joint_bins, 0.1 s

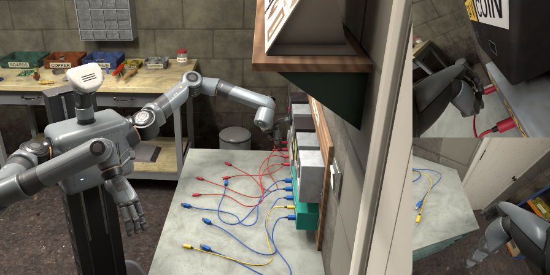R joints 79 59 -48 113 -113 95 -114, 498 -55 202, 0 0 -100, 100 0 0, 96, tips 17 -13 122, 29 106 123, 6 107 125, -18 107 121. L joints 74 126 -105 77 -106 67 -60, 238 809 76, 21 25 -95, 76 -65 -1, 0, tips 14 -43 105, 24 -51 108, 6 -45 63, -14 -43 56. Torso joints 567. Base. Camera 1514 -454 1002, -74 50 -45, 57 82 -3

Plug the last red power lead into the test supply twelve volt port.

128 128 128 128 128 128 128 255 128 128 128 128 128 128 128 128 128 128 128 128 128 130 128 129 128 128 128 0 128 128 128 128 128 128 128 128 128 128 128 128 128 128 128 128
